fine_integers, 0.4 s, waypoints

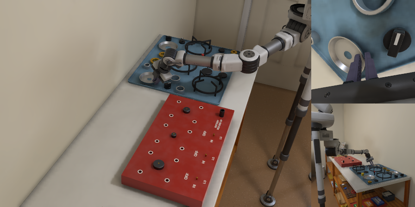R 866 314 23, 39 -23 -89, -77 45 -45, 9. Base. Camera 316 1848 1164, 26 -74 -62, -93 -36 4
86556,31432,2287,-14201,24711,-5877,916,0,0,0

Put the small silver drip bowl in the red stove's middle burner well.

86583,31476,2298,-14226,24708,-5996,16,-16,3,1
